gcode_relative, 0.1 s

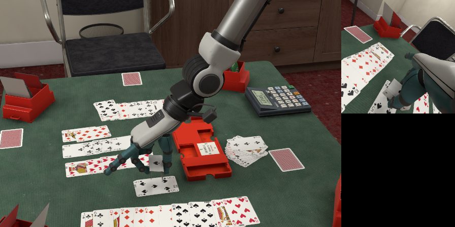R 966 79 50, 3 0 -100, 100 9 3, 67, tips 14 14 127, 26 142 99, 4 50 126, -10 40 66. Camera 1093 1008 735, -16 -85 -50, -98 18 0

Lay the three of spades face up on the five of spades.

G91 G1 X0.3 Y0.7 Z-6.0 A0.0 B0.0 C0.0 S63.2
